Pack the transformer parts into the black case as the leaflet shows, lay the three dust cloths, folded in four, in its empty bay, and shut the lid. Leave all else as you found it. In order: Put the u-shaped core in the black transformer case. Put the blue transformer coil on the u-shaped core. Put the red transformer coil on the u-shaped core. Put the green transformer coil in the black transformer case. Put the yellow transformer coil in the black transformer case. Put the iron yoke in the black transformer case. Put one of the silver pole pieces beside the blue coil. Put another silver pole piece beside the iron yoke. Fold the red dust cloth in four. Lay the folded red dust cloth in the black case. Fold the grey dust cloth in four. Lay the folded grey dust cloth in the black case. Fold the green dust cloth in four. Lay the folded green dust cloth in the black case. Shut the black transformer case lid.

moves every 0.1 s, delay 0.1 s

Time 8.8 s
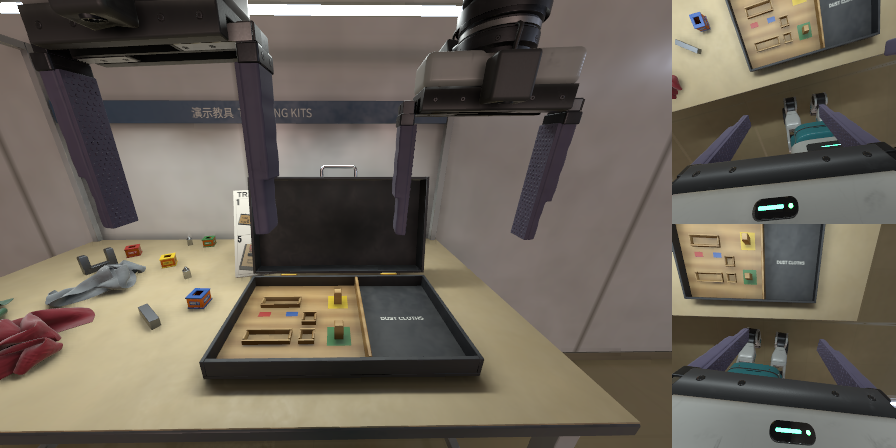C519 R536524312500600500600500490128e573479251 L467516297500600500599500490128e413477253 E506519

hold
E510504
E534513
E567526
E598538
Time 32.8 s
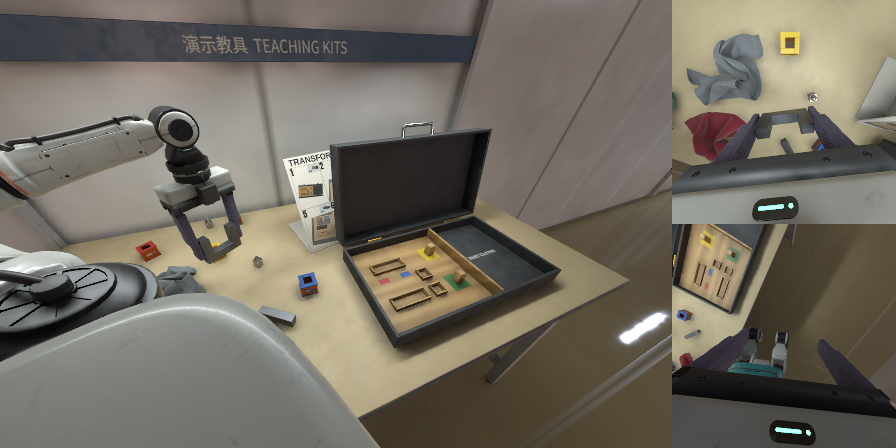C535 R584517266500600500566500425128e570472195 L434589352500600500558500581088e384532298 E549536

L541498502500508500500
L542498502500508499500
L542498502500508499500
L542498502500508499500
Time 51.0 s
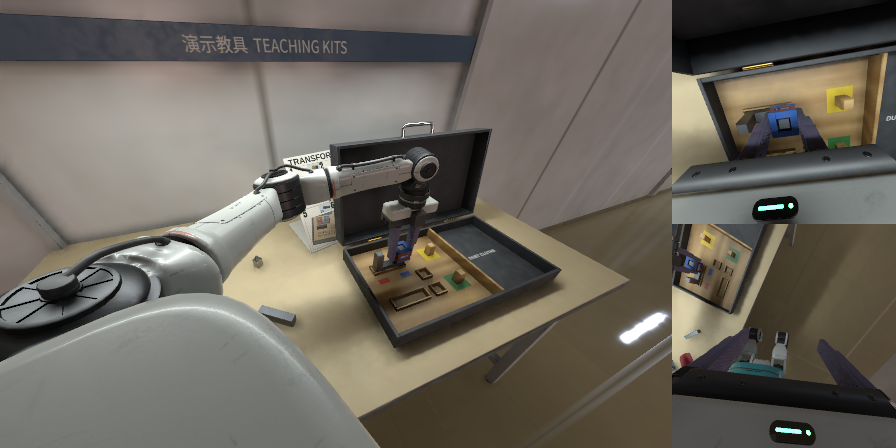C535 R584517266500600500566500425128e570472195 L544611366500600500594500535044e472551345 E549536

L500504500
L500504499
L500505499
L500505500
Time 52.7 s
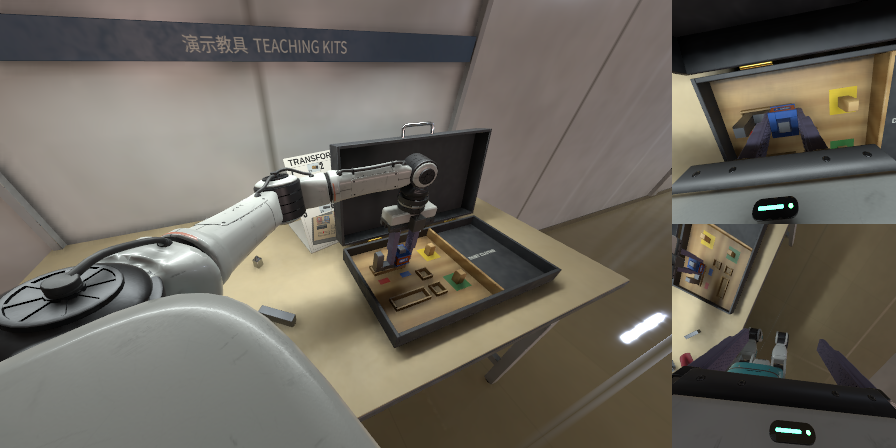C535 R584517266500600500566500425128e570472195 L544614366499600500594501535044e472552345 E549536

hold
hold
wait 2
L500489500
L499475500
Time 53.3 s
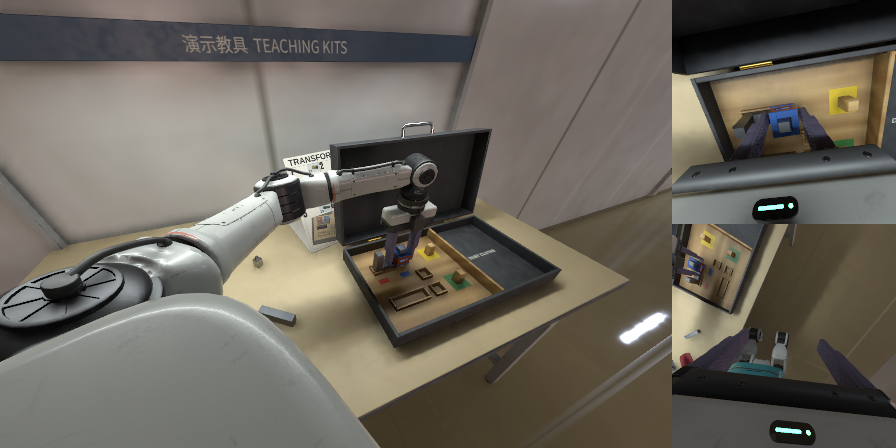C535 R584517266500600500566500425128e570472195 L544614366499600500594501535058e472551345 E549536

L494465499
L487462497500499499500
L472471494
L458483491500498500500
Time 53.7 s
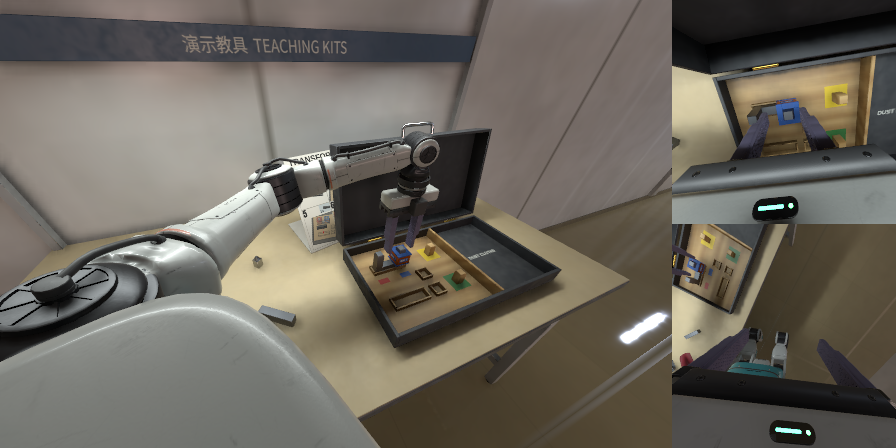C535 R584517266500600500566500425128e570472195 L539598365501600501593499536058e465547347 E549536

L452492490
L451495490500497501500e450497499
L450496490500496501500e450494496
L450497491500496501500
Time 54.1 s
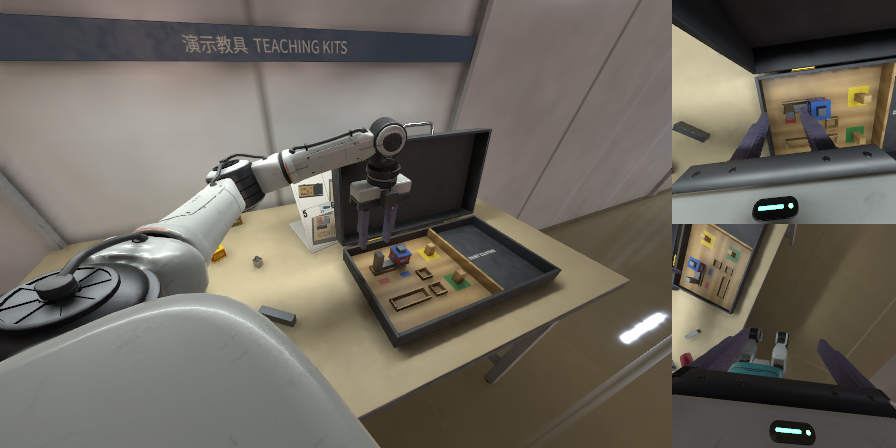C535 R584517266500600500566500425128e570472195 L518595361501600502592499539058e443546346 E549536

L450498493501495502500
L449499494501495502500
L449499495501495502500
L449499496501495502500
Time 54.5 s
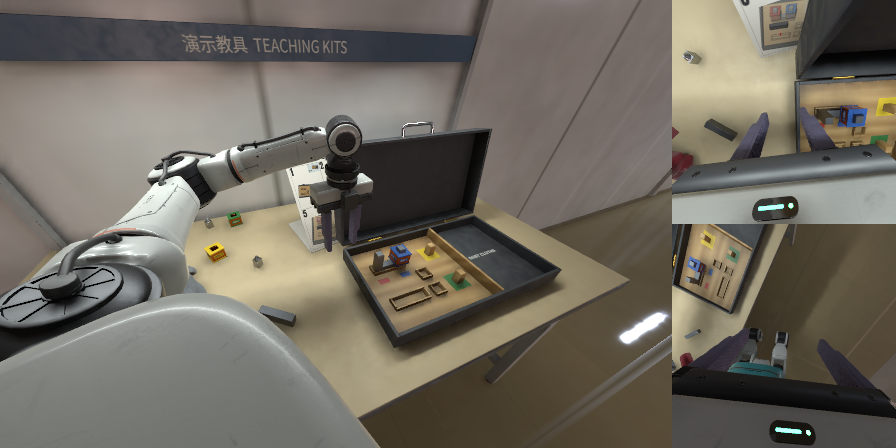C535 R584517266500600500566500425128e570472195 L496593358499600504589499546058e422542340 E549536

L450498497501496501500
L450498498501496501500
L450499498501495501500
L449500498501495502500
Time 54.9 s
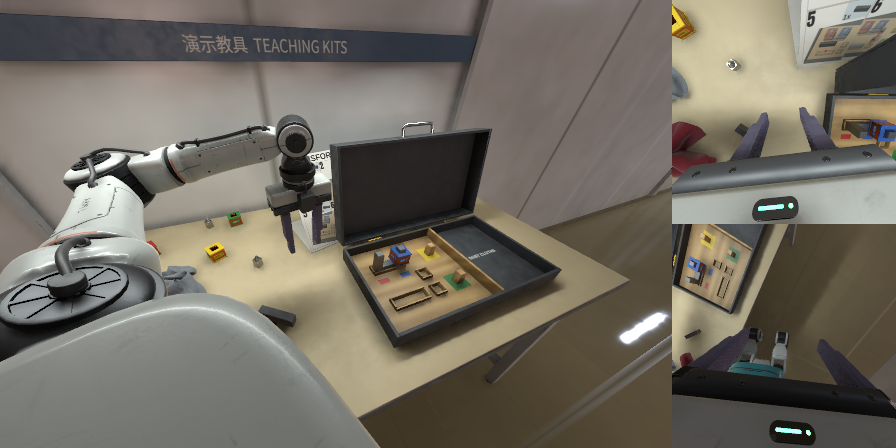C535 R584517266500600500566500425128e570472195 L474592357498600507586499552058e403537327 E549536

L449500499501496502500
L450499500501496501500e471490462
L450499500501495501500e474493461
L450500500501495502500e478493462
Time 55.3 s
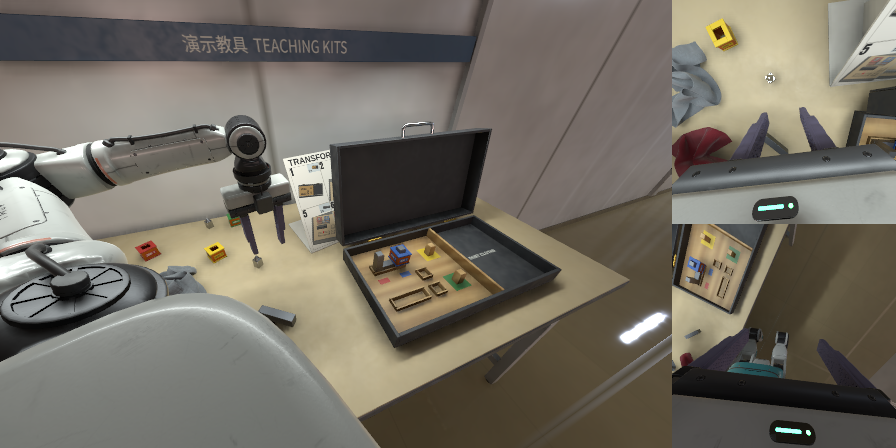C535 R584517266500600500566500425128e570472195 L451592356496600508582499558058e389532309 E549536

L449501501502495502500e483492463
L449501504502495502500e486495466
L449501505502495502500
L450502506502495502500
